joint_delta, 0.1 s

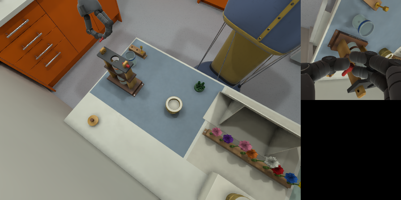R joints 118 72 -121 99 -62 35 -6, 726 -471 210, 8 55 -83, -65 66 37, 1, tips 0 -13 158, 15 6 158, -15 13 160. Torso joints 630. Base. Camera 885 102 782, -18 -27 -94, -76 65 -4

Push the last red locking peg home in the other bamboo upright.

R507478493481489501403499t500503497i500501500m500496498 B500500500
